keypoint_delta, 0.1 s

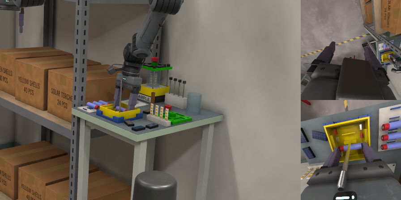R -63 521 1854, -12 99 -12, -70 0 71, 69. L -532 267 1931, 0 100 0, 97 0 24, 94. Base. Camera 1339, 2 25 97, 100 -8 0

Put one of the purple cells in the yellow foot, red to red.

R500494500496500502503500496 L500500500 B500500500
